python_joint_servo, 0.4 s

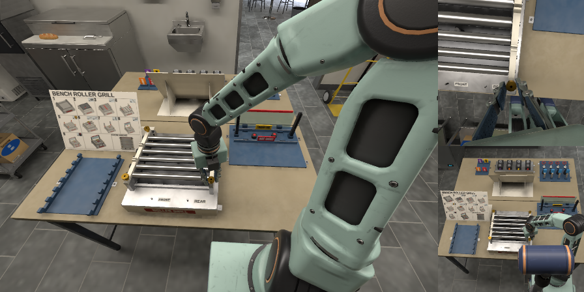R joints 20 20 59 133 -28 40 -141, 313 185 160, 0 0 -100, 34 -94 0, 27. Torso joints 442. Base. Head 3 50. Camera -3 139 716, 64 3 -76, 5 -100 0
arm.servo_j([0.349, 0.356, 1.031, 2.317, -0.484, 0.694, -2.454])
arm.gripper.move(0.027)
torso.move(0.442)
base.move(0.000, 0.000, 0.000)
head.move(0.052, 0.869)

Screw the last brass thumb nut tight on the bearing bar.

arm.servo_j([0.341, 0.351, 1.022, 2.317, -0.477, 0.692, -2.425])
arm.gripper.move(0.018)
